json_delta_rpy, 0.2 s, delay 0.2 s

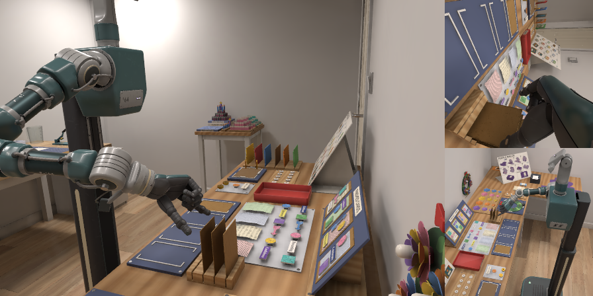R 465 -305 112, 74 -3 -67, 5 100 1, 61, tips 15 -7 124, 15 96 127, 6 44 74, -10 40 66, -21 40 59. Base. Camera 740 -919 420, -31 93 -21, 95 31 -4

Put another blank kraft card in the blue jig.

{}
